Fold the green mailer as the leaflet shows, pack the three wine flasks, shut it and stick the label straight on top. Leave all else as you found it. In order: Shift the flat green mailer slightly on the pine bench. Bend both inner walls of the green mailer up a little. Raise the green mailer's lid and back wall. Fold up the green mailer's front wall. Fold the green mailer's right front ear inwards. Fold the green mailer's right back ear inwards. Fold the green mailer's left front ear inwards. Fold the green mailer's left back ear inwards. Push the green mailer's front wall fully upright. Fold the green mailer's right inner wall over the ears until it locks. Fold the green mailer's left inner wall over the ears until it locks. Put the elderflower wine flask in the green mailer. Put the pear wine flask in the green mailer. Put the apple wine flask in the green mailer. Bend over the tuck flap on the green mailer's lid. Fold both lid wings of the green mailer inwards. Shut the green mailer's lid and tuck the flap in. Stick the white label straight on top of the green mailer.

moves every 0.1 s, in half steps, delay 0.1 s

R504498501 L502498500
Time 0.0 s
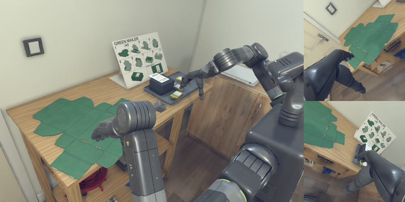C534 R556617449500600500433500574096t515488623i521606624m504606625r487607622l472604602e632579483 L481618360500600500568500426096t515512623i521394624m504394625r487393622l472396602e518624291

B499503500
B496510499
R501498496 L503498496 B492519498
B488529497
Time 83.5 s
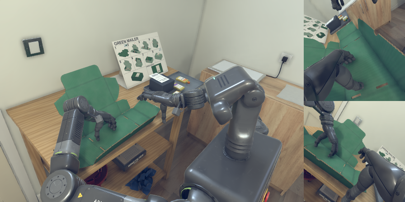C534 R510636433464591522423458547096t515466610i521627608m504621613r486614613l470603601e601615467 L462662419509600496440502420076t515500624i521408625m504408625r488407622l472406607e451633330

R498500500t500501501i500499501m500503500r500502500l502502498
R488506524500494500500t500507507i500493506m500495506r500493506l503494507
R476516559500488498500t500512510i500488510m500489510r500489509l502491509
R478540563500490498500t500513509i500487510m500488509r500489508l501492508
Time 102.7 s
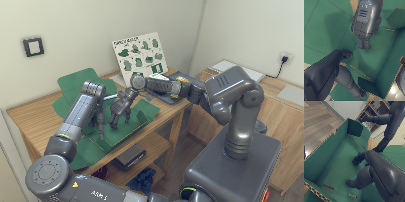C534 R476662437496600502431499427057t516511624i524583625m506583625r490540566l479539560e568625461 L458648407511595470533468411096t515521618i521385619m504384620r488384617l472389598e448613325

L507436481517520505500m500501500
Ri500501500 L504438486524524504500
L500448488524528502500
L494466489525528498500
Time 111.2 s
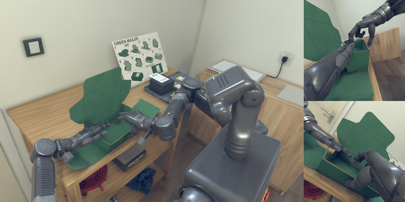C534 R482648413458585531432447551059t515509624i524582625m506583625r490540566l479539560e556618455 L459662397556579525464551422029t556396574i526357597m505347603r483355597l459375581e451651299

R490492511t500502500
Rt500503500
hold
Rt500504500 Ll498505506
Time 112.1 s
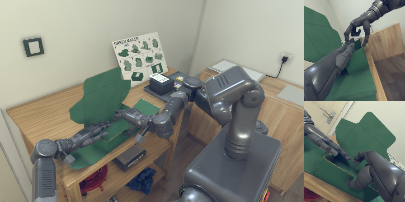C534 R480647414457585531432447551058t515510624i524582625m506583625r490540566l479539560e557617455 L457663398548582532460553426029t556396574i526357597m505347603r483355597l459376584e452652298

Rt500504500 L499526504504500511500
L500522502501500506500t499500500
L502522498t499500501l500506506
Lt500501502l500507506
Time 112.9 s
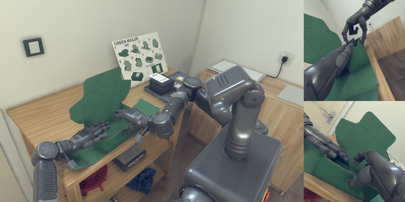C534 R480647414457585531432447551055t515513624i524582625m506583625r490540566l479539560e557617455 L456665399541583539455555430027t553394573i526357597m505347603r483355597l460378586e453653297

R529498484i500495500m500495500 Lt502503503
R544482489i500498500m500498499 Lt503503503
R556466505500496498500t501514498i499493500m500493499r500501498l500500498 Lt504503503
R564462529499484494500t500503500i500499500m500498500r499500500l500499500e584472542 Lt506504503l500503504
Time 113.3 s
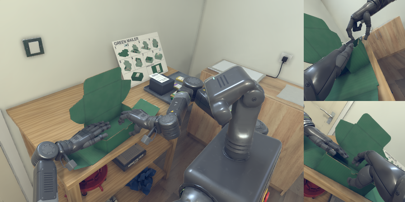C534 R487644412457585531432447551046t515517624i524577625m506578625r490540566l479539560e558617456 L456665399541583539455555430028t553395574i526357597m505347603r483355597l460379587e453653297

R569468550497474491500t501512498i500493499m500493499r500500499l500500498e637474557
R569472560496468489500t499493501i500502501m500502501r500500501l500500501e672486552 Ll500503503
R569474564496464487500i500502501r500500501e693494535 Lt505503502l499503503
R569476564496464487500e693500511 Ll499503503
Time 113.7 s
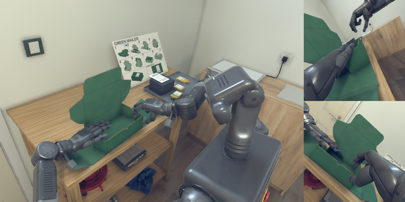C534 R501638422458588521420453537036t515523624i523574625m506574625r490540565l479539559e584612466 L456664399541583539455555429029t555396575i526357597m505347603r483355597l461378586e452653297

R567478563494464487500m500501500e678502488
R559478562494464489500 Lt505504503
R553480563495462491500 L504520499496502501500t504504503
R540484567497462495500 Ll498503503
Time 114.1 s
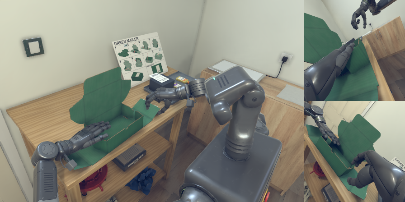C534 R515634435463593507409462515044t515518625i524576626m506576625r490540566l479539560e622613464 L456665399542582538456555429029t556396574i526357597m505347603r483355597l461378586e452654297

R527490569496462497500
R517498568498462500500 Lt503503503
R510502566500462502500 L504520499496500501500l499502502
R504504565499462504500 Lt503503503
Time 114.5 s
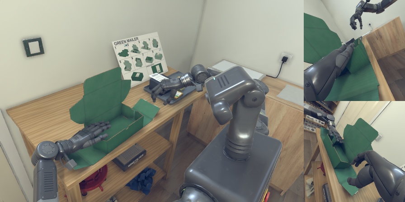C534 R521632450464593495408463489044t515517625i524576626m506576625r490540566l479539560e636615459 L456664399542583538455555429029t556396574i526357597m505347603r483355597l460378586e452653297

R500506563499462504500
R496510560499462504500
R493514556499462506500 Lt502503503l499502502
R486518550497462506500e440508521
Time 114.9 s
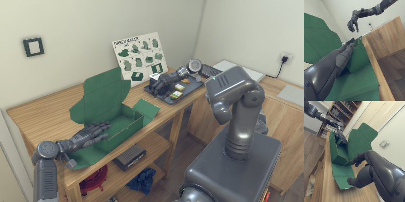C534 R522634464464592484415460465044t515517625i524576626m506576625r490540566l479539560e631618461 L456665400541583538455555429029t555396574i526357597m505347603r483355597l460378586e452653297

R481524543497462506500
R474530536499462506500 Lt504503503
R470538534497462504500
R467540531497464504500
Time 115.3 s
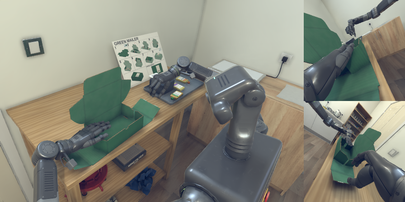C534 R517640473466589471431455443044t515517625i524576626m506576625r490540566l479539560e616621466 L456665400541583538455555429029t555396574i526357597m505347603r483355597l460378585e452653297

R468538525497466504500 Lt503503503
R480524513500480502500
R493508503500494500500
hold
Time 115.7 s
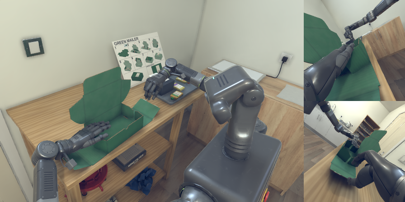C534 R512647477470588463445452432044t515517625i524576626m506576625r490540566l479539560e597624467 L456665400541583538455555429029t555396574i526357597m505347603r483355597l460377585e452653297

hold
Lt503503503
hold
R498498498
hold
R498498498 Lt502503503
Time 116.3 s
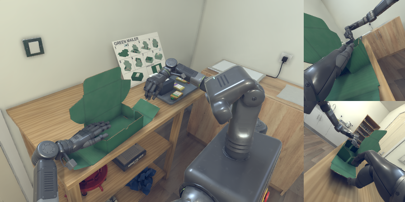C534 R512647477470588463444453432044t515517625i524576626m506576625r490540566l479539560e597624467 L456665400541583538455555429029t555396574i526357597m505347603r483355597l460377585e452653297

hold
Lt501503503
Lt502502503l498502503
R498510498502498500500
R495530495 Lt501502503
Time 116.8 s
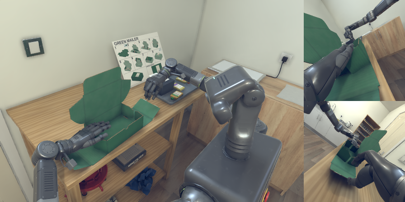C534 R512647477470588463444453432044t515517625i524576626m506576625r490540566l479539560e596624467 L456665400541583538455555429028t553396574i526357597m505347603r483355597l460377584e452653297

R493540495500498500500 Lt502503502l499505505
R494536497500498500500e494510499 Ll499505506
R498526498 Lt501502502
Lt503502503l499502502
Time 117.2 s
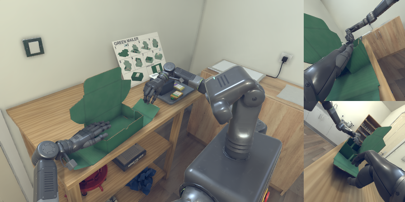C534 R511655476471588463445453431044t515517625i524576626m506576625r490540566l479539560e595627467 L456664400541583538455555430028t552396575i526357597m505347603r483355597l460377585e452653297

R500500498 Lt502501502l499504504
Lt500501502
Lt500501501l499504505
R498500498t500505500i500495500m500496500 Ll499503503
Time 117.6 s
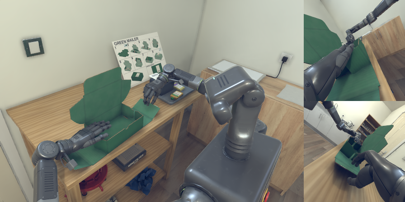C534 R511656476471588463446453430044t515517625i524576626m506576625r490540566l479539560e595627467 L456664400540583539455555430029t552396576i526357597m505347603r483355597l460377585e452653297

R497506495t500506500i500493500m500495500 Lt500500501l500504504
R495512493t500506500i500493500m500495500 Lt500500501l500503503
R495512493t500506500i500493500m500495500e496516497 Ll500504504
R497510495t500505500i500493500m500495500e498516498 Lt500501500l499503503
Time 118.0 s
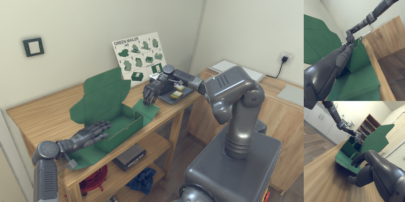C534 R510658476471588463445453431033t515523625i524569626m506571625r490540566l479539560e595628467 L456664400540583539454555430028t552395575i526357597m505347603r483355597l460377585e452653297

R499506496t500505500i500493500m500495500e500508498 Ll500504503
Rt500505500i500493500m500495500 Lt502502500l500503502
Rt500505500i500493500m500495500 Lt501501501l500504503
R500496498t500506500i500492499m500495500 Lt502501501l499504503
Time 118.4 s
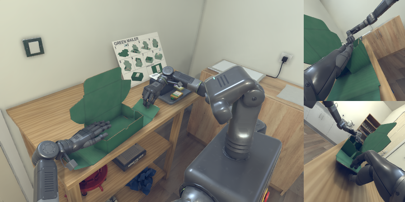C534 R510659475471588463446453430020t515529625i524561626m506565625r490540566l479539560e595630466 L456664400540583539454555430028t551395574i526357597m505347603r483355597l460377585e453653297

R497490495t500506500i500492499m500495500 Ll499503502
R493484491502500498500t500501499i500498499m500494499 Lt500500501l499503501
R492482489t500500499m500494500 Lt499500501
R490480486502500498500m500495500 Lt498500501l499501499
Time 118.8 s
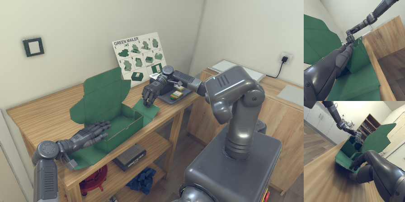C534 R509658474471589464445454430009t515533625i524555626m506559625r490540566l479539560e595629466 L456664400540583539455555430028t551395574i526357597m505347603r483355597l460377585e453653297

R490482486502500498500m500495500 Ll499500498
R490484486503500496500t500502500m500499500 Lt498501503l499498497
R492484489505500497500t501509498i499496499m500498498r500500499l500500499 Lt498501504l500501501
R494482489507500497500t501515496i498493498m499496497r500500497l500500497 Ll500501502
